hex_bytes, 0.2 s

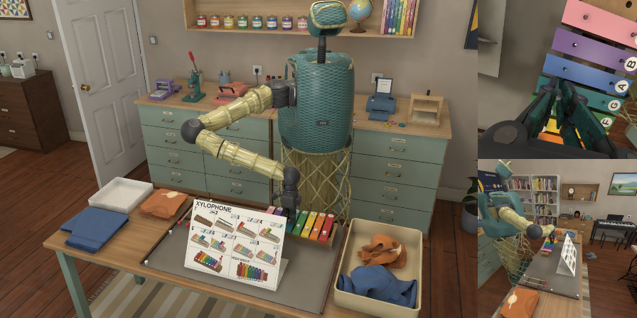R 179 1147 1503, 0 100 0, 38 0 92, 9. Base. Camera 1266, -2 48 88, 100 5 0

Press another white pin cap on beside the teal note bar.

7F87F883F800800800FFF800800800
